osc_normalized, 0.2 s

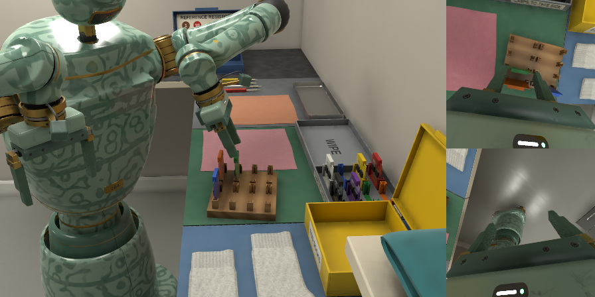R 417 -257 185, 0 0 -100, -2 -100 0, 110. L 456 151 114, 31 23 -92, 59 -81 -1, 54. Base. Camera 1088 -557 595, -61 65 -46, 74 68 -2

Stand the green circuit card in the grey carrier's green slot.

[0.000, 0.000, 0.000, 0.000, 0.000, 0.000, -1.00, -0.001, -0.005, -0.069, -0.001, -0.010, -0.012, 0.02, 0.000, 0.000, 0.000]
